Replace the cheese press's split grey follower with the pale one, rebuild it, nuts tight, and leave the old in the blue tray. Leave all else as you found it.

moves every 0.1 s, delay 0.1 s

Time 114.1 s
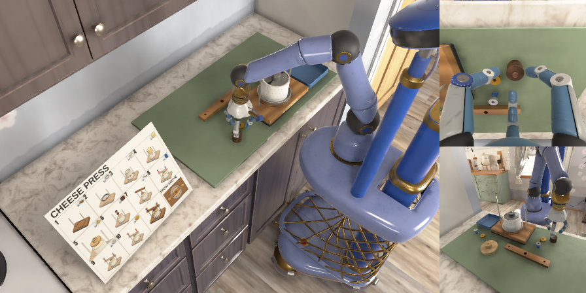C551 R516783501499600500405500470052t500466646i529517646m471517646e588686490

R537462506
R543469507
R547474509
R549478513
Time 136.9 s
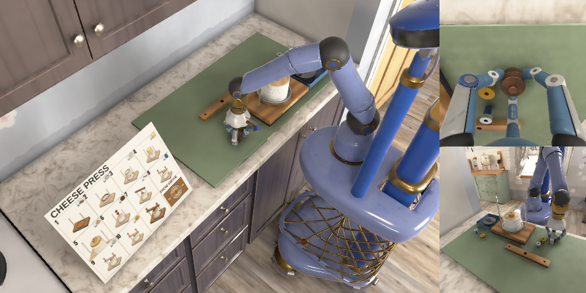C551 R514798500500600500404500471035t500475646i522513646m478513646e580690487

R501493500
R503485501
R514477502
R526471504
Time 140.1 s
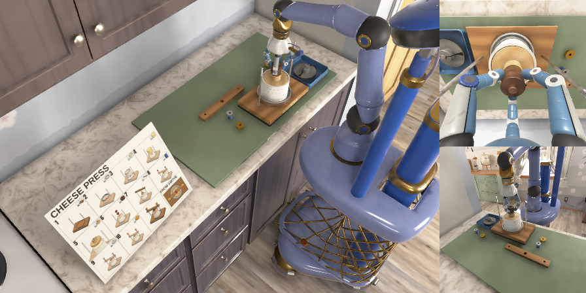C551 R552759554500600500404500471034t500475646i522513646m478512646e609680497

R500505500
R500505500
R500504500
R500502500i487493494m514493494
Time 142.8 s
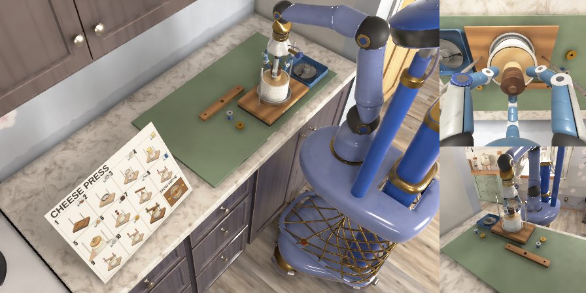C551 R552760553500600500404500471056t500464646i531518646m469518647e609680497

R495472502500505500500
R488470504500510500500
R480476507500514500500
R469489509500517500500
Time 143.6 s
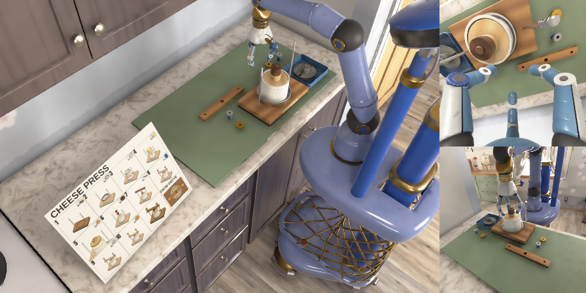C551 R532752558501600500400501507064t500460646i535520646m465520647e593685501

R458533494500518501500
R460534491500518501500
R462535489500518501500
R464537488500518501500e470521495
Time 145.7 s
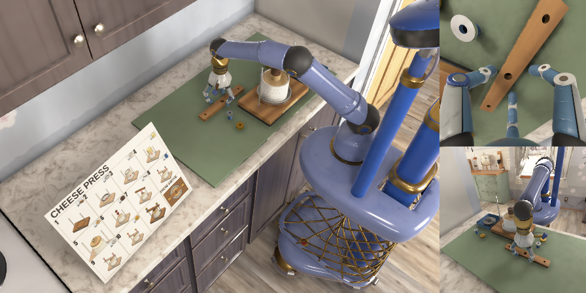C551 R498797549500600500426500567062t500461646i534520646m466519647e559708501

R500504500t500503500i496497500m505497499
Rt500500501i500500501m499501500
hold
Rt500502500i498499500m502499500
Rt500509499i492496499m508496500
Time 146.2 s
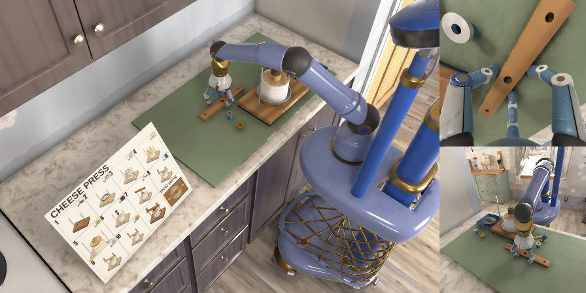C551 R498799549500600500426500567058t500463647i532518647m468518646e558709501

Rt500504499i498499499m502499500
Rt500505499i493496498m505497499
Rt500508498i490494497m508495497
Rt500512496i485491494m513492494
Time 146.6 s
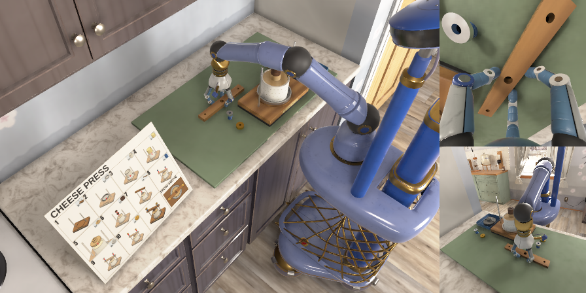C551 R498799549500600500426500567046t500468646i526516646m474516646e558709501

Ri489492495m511493495
Rt500514496i491491497m509492497
Ri493492497m506493498
hold
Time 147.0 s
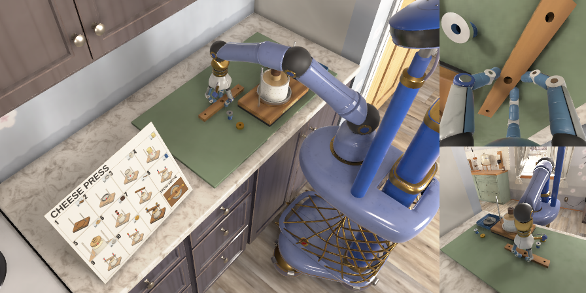C551 R498799549500600500426500567035t500469646i517514644m482514643e558709501

hold
R501493500
R501483500
R501470500
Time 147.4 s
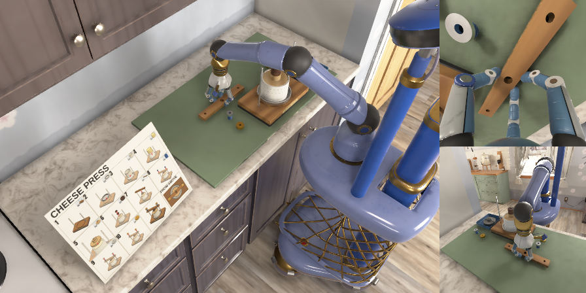C551 R498797549500600500426500567034t500469647i517514644m482514644e559709501

R502459500
R505451500e511488497
R509447501e512487497
R512446501
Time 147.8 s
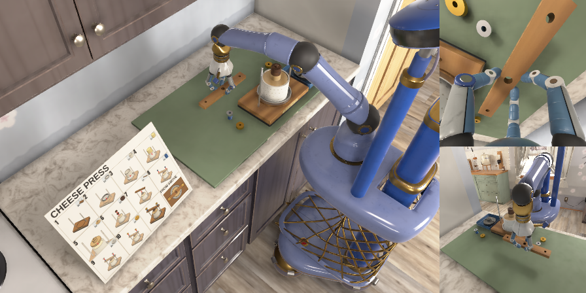C551 R500779549500600500426500567034t500469647i517514644m482514644e563704500

R516446502499501499500
R522448502
R527451503
R532455503
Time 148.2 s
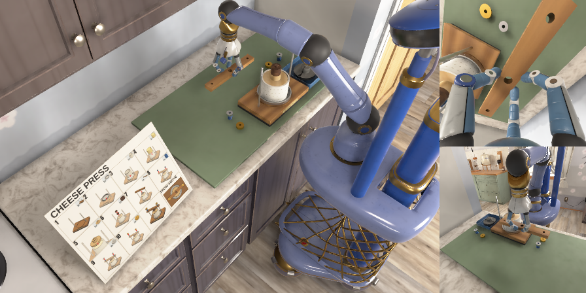C551 R507756550500600500427500568034t500469647i517514644m482514644e571697500

R538460504
R543466505
R548471506
R551478506
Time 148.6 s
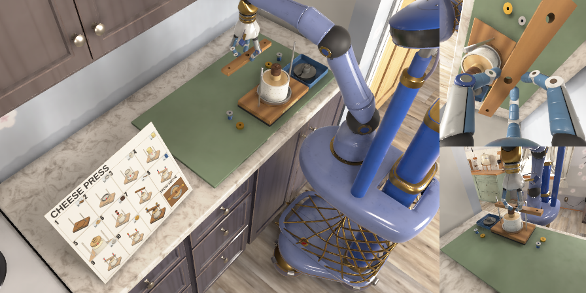C551 R524740552500600500427500568034t500469647i517514644m482514644e583689499

R553484505
R550492505499499498500
R544498505
R528504503
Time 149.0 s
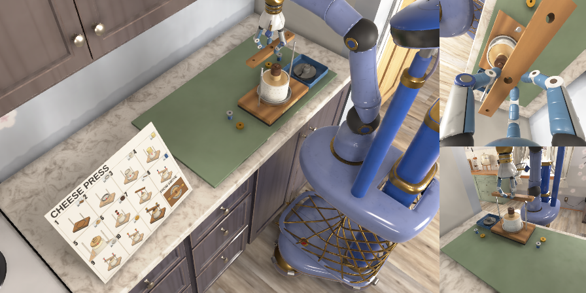C551 R545734554501600499426501568034t500469647i517514644m482514644e601682497

R514507501
R505506500
R502503501
hold
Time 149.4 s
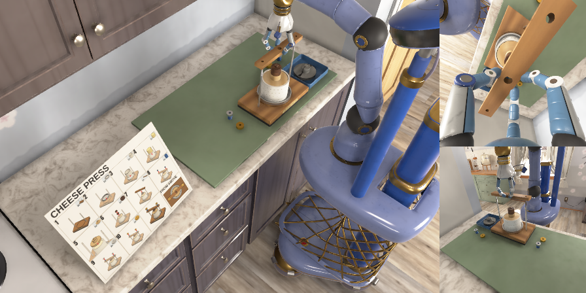C551 R551736554501600499426502568034t500469647i517514644m482514644e607680497

R500501500
hold
hold
hold
R500501500
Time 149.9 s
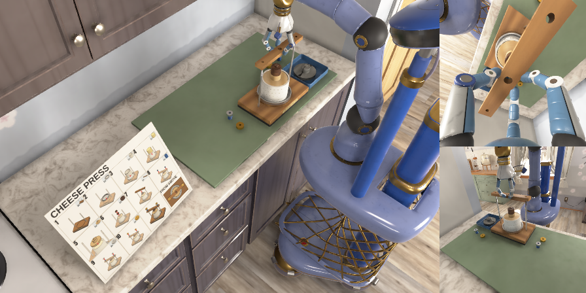C551 R551737554502600499426502568034t500469647i517514644m482514644e607680497

R500503500
R500504500
R500505500
R500505500
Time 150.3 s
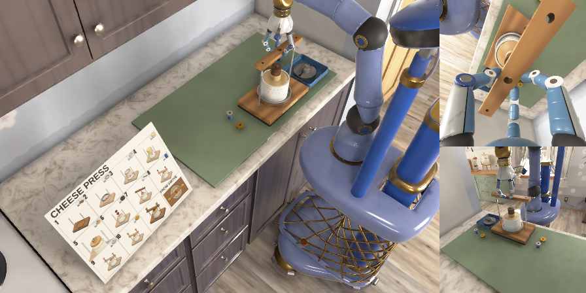C551 R551738555502600499426502568034t500469647i517514644m482514644e607680497

R500505500
R500504500
R500502500
hold
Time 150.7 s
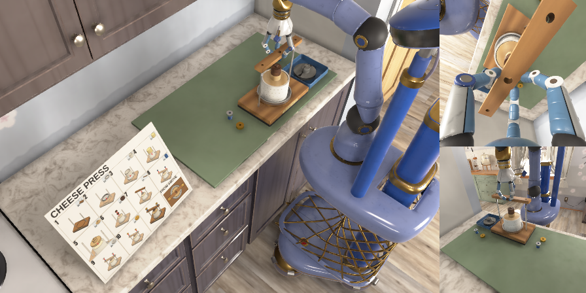C551 R551740555502600499426502568034t500469647i517514644m482514644e607680497

hold
R500501500
R500503499
R500505499
R500505500
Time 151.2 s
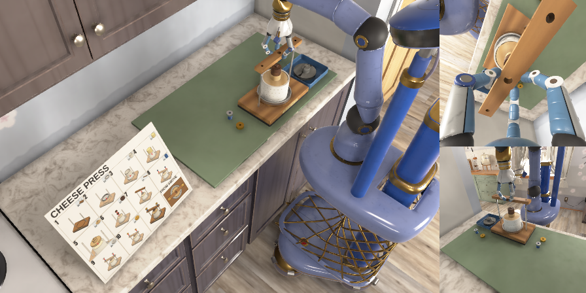C551 R551741554502600499426502568034t500469647i517514644m483514644e607680497

R500505500
R500505500
R500505500
R500505500
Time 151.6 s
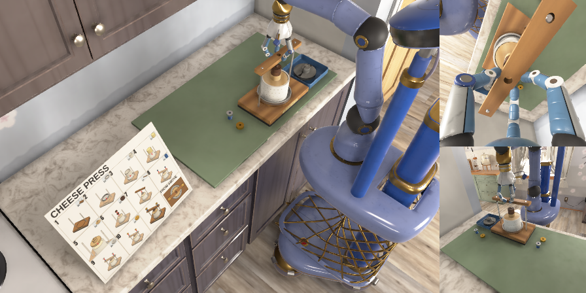C551 R551744554502600499426502568034t500469647i517514644m483514644e607680496

R500505500
R500505500
R500505500
R501505500
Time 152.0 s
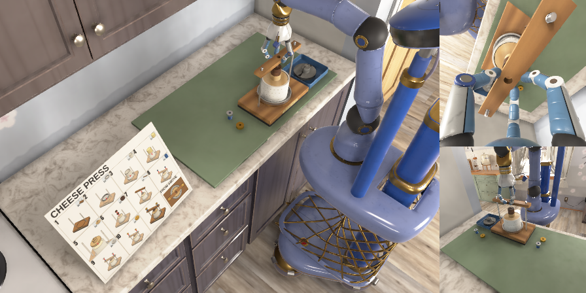C551 R551746554502600499426502568034t500469647i517514644m483514644e607680496

R501505500
R500505500
R500506500
R500506500
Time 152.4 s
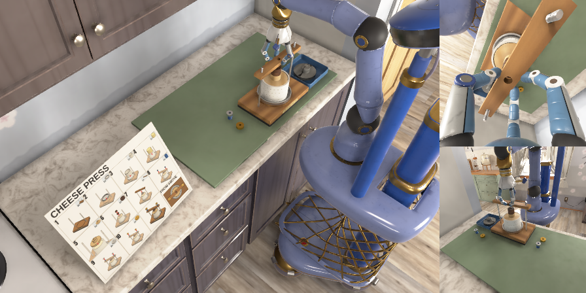C551 R551749554502600499426502568034t500469647i517514644m483514644e607680496

R500505500
R500504500
R500505500
R500505499
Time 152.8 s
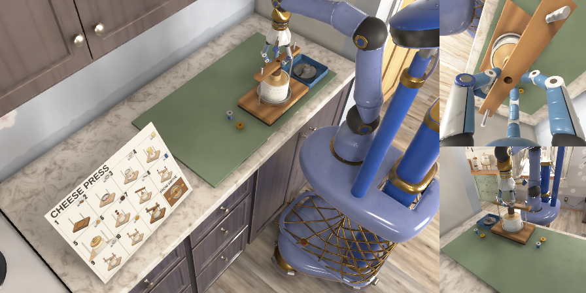C551 R551751554502600499426502568034t500469647i517514644m483514644e607680497

R500505499
R500505500i495491497m505493497
R500506500
R500499500
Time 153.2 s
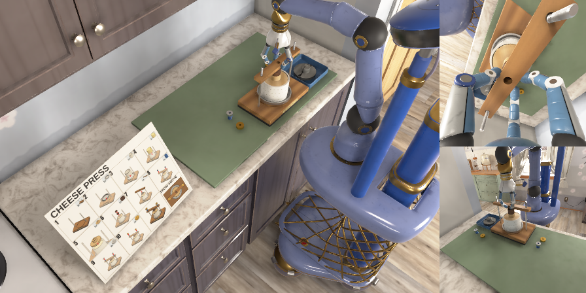C551 R551753554502600499426502568032t500469647i515514643m484514643e607680497

hold
hold
hold
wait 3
R501500501
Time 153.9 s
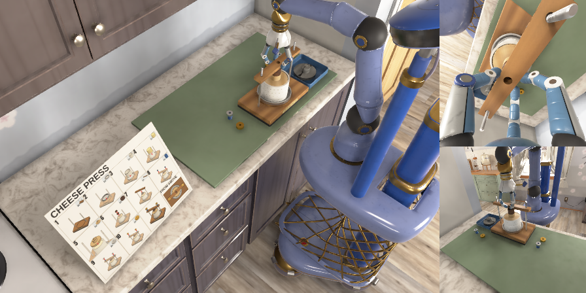C551 R551752554502600499426502568032t500469647i515514643m485514643e607680497

R500500501
R499501501
R498501500
R498501499
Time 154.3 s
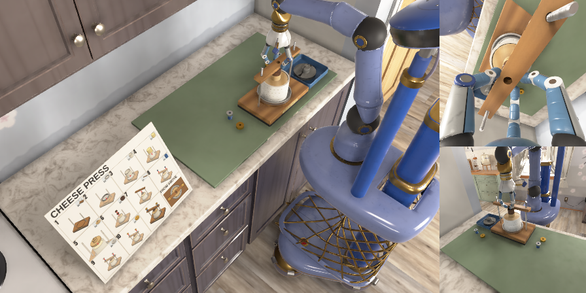C551 R551753555502600499426502568032t500469647i515514643m485514643e607680497

R499501498
R500501498
R501500499
R502500499
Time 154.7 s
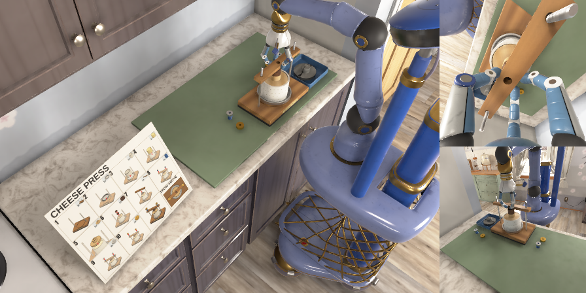C551 R551753554502600499426502568032t500469647i514514643m484514643e607680497

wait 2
R501501500
R500503500
R500505500
R500500500
R500499500
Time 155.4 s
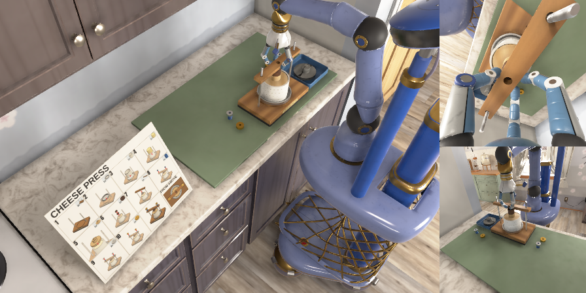C551 R551753554501600499426502568032t500470647i514514643m485514643e607680497

hold
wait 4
R500500501
R499501502
hold
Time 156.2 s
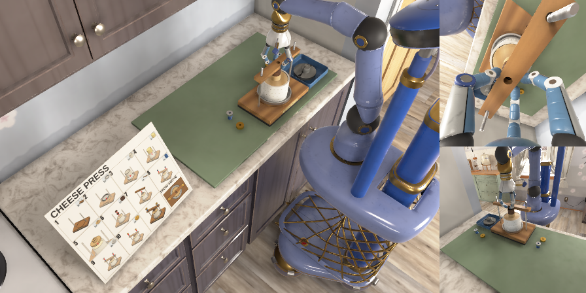C551 R551753554502600499426502568032t500469647i514514643m485514643e607680497

R498501502
R497501500
R497502499
R498502499
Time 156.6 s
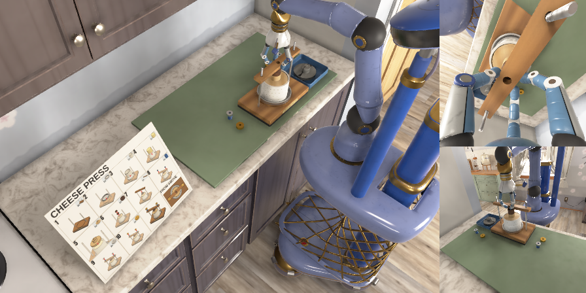C551 R551753554502600499426502568032t500468647i514513643m485513643e606680497

R500501498
R501501499
hold
R501501500
hold
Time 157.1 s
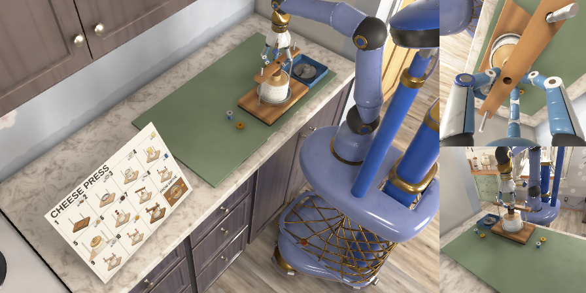C551 R551753554502600499426502567032t500469647i514514643m485514643e607680497

hold
R500503500
R499505500
R499506500
R500500500
R500498500
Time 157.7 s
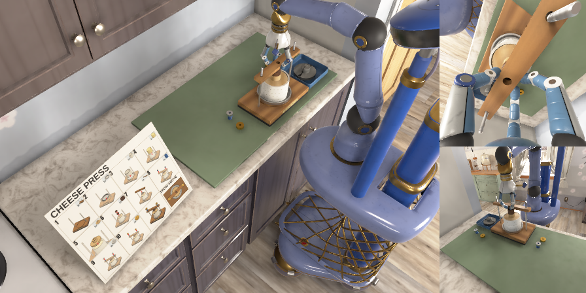C551 R551753554502600499426502568031t500469647i513513643m486514642e606680497

hold
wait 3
R499499500i497494498m503495499
Rt500509497i501497500m498497501
Rt500500499i511503503m489503503
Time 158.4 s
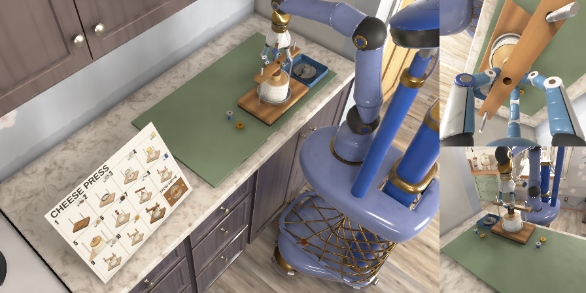C551 R551753554502600499426502568031t500469647i514514643m486514643e606680497

R499498500t500492499i519507503m482507503
R499495500t500491500i520507503m481507503
R500492500t500492500i514504501m487504501
R501488501t500497500i506501500m494501500
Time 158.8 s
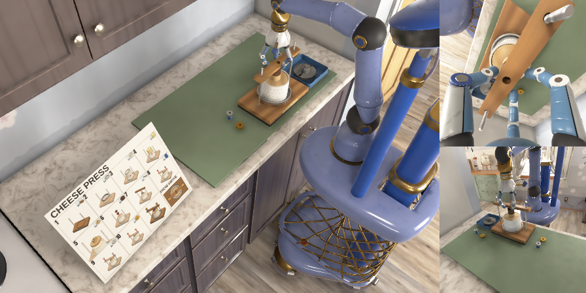C551 R551752554502600499426502568055t500463646i529519646m471519646e606680497

R501485500i502500500m498500500
R500487500t500501500
R500490500
hold
